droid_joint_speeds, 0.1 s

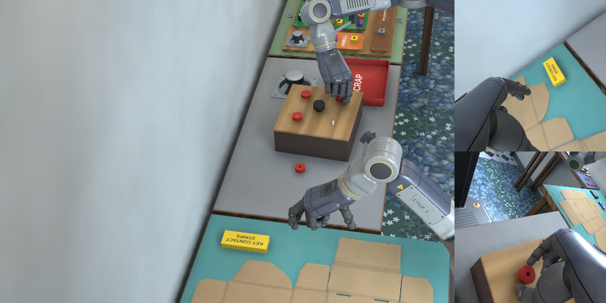R joints 37 81 -82 66 116 -94 -90, 490 -154 98, 0 0 -100, -51 86 0, 19, tips 16 23 124, 15 70 125, 7 44 65, -10 41 58, -22 40 52. L joints 61 56 -44 102 47 -98 8, 501 358 163, 0 0 -100, -100 0 0, 96, tips 15 12 123, 23 -106 124, 6 -106 125, -10 -40 66, -21 -39 60. Torso joints 512. Base. Camera 424 1342 1288, 19 -71 -67, -98 -17 -10

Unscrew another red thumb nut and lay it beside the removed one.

[0.26, -0.06, 0.05, 0.36, -0.08, 0.39, 0.68, 0.79, 0.000, 0.000, 0.000, 0.000, 0.000, 0.000, 0.000, 0.000, 0.000, 0.000, -0.004, -0.009, 0.012, -0.020, 0.016, 0.00, 0.00, 0.00, 0.01, 0.00, -0.01, 0.00, 0.00, 0.000, 0.000, 0.000, 0.000, 0.000, 0.000, 0.000, 0.000, 0.000, 0.000, 0.000, 0.000, 0.000, 0.000, 0.000, 0.000, 0.000, 0.000, 0.00]
